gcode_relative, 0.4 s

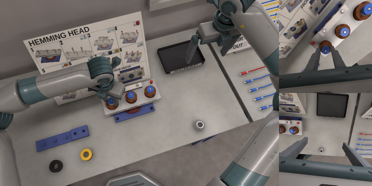R 579 -437 308, 0 0 -100, 0 -100 0, 128. L 551 -53 148, 0 0 -100, -55 -83 0, 38. Base. Camera 233 -95 959, 37 -9 -93, -24 -97 0

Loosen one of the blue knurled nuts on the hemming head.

T2 G91 G1 X0.1 Y0.2 Z-0.4 A-0.1 B0.2 C-47.6 S38.2
